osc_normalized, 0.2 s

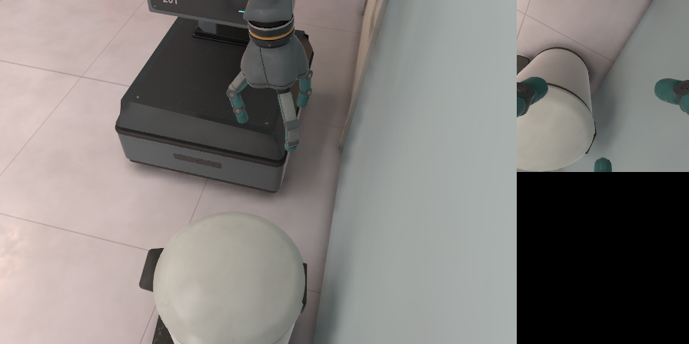R 458 239 528, -1 14 -99, 0 99 14, 100, tips 0 -60 146, 49 29 147, -49 29 147. Camera 924 302 982, -61 -12 -78, -24 97 4

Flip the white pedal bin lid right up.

[0.199, -0.185, -0.064, 0.118, -0.002, 0.009, -0.25, 0.000, -0.012, 0.006, -0.039, -0.022, -0.001, 0.039, -0.022, -0.001]
